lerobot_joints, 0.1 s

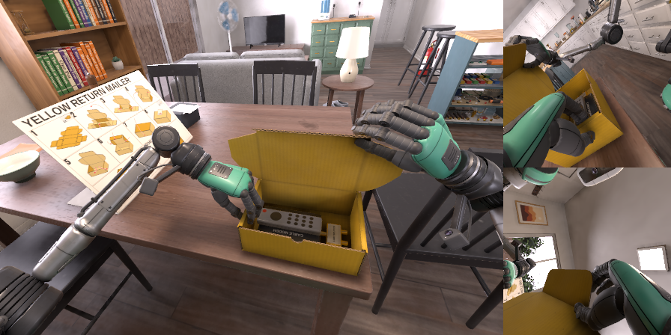R joints 46 12 -9 84 132 -73 -117, 579 -35 985, 41 91 1, -54 24 80, 30, tips 19 28 123, 19 73 125, 4 73 125, -13 73 122, -28 76 109. L joints 46 44 -20 100 98 -87 -59, 502 166 814, 1 -25 -97, 0 97 -25, 3, tips 14 -39 123, 20 -57 125, 5 -57 125, -10 -43 56, -22 -41 51. Torso joints 138. Base. Head 18 22. Camera 205 28 1187, 75 29 -60, 30 -95 -8
{"right_j1.pos": 46.2, "right_j2.pos": 12.2, "right_j3.pos": -9.1, "right_j4.pos": 83.6, "right_j5.pos": 131.5, "right_j6.pos": -72.8, "right_j7.pos": -116.6, "right_grip.pos": 31, "right_thumb_x.pos": 18.9, "right_thumb_y.pos": 28.1, "right_thumb_z.pos": 123.1, "right_index_x.pos": 19.5, "right_index_y.pos": 73.0, "right_index_z.pos": 125.0, "right_middle_x.pos": 3.8, "right_middle_y.pos": 72.6, "right_middle_z.pos": 125.3, "right_ring_x.pos": -12.7, "right_ring_y.pos": 73.2, "right_ring_z.pos": 121.7, "right_little_x.pos": -27.9, "right_little_y.pos": 75.5, "right_little_z.pos": 109.2, "left_j1.pos": 46.4, "left_j2.pos": 43.8, "left_j3.pos": -20.2, "left_j4.pos": 99.6, "left_j5.pos": 98.3, "left_j6.pos": -86.9, "left_j7.pos": -59.0, "left_grip.pos": 3, "left_thumb_x.pos": 13.9, "left_thumb_y.pos": -38.8, "left_thumb_z.pos": 123.1, "left_index_x.pos": 20.4, "left_index_y.pos": -56.9, "left_index_z.pos": 125.1, "left_middle_x.pos": 5.1, "left_middle_y.pos": -56.8, "left_middle_z.pos": 125.2, "left_ring_x.pos": -10.0, "left_ring_y.pos": -42.8, "left_ring_z.pos": 55.8, "left_little_x.pos": -21.8, "left_little_y.pos": -41.0, "left_little_z.pos": 51.0, "t1.pos": 138.0, "forward.pos": 0.0, "left.pos": 0.0, "turn_left.pos": 0.0, "pan.pos": 17.9, "tilt.pos": 22.1}

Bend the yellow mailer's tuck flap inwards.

{"right_j1.pos": 48.3, "right_j2.pos": 12.7, "right_j3.pos": -9.6, "right_j4.pos": 82.0, "right_j5.pos": 128.7, "right_j6.pos": -76.6, "right_j7.pos": -123.0, "right_grip.pos": 42, "right_thumb_x.pos": 11.8, "right_thumb_y.pos": 15.9, "right_thumb_z.pos": 125.2, "right_index_x.pos": 21.4, "right_index_y.pos": 72.4, "right_index_z.pos": 125.6, "right_middle_x.pos": 3.8, "right_middle_y.pos": 71.9, "right_middle_z.pos": 125.4, "right_ring_x.pos": -12.7, "right_ring_y.pos": 72.4, "right_ring_z.pos": 121.7, "right_little_x.pos": -27.9, "right_little_y.pos": 76.0, "right_little_z.pos": 109.1, "left_j1.pos": 46.1, "left_j2.pos": 43.2, "left_j3.pos": -21.1, "left_j4.pos": 98.6, "left_j5.pos": 97.6, "left_j6.pos": -86.5, "left_j7.pos": -59.7, "left_grip.pos": 0, "left_thumb_x.pos": 20.0, "left_thumb_y.pos": -73.3, "left_thumb_z.pos": 104.1, "left_index_x.pos": 19.6, "left_index_y.pos": -36.8, "left_index_z.pos": 116.1, "left_middle_x.pos": 4.3, "left_middle_y.pos": -37.6, "left_middle_z.pos": 115.0, "left_ring_x.pos": -10.1, "left_ring_y.pos": -43.0, "left_ring_z.pos": 55.7, "left_little_x.pos": -21.4, "left_little_y.pos": -41.1, "left_little_z.pos": 51.0, "t1.pos": 137.0, "forward.pos": 0.0, "left.pos": 0.1, "turn_left.pos": 0.0, "pan.pos": 17.9, "tilt.pos": 22.1}
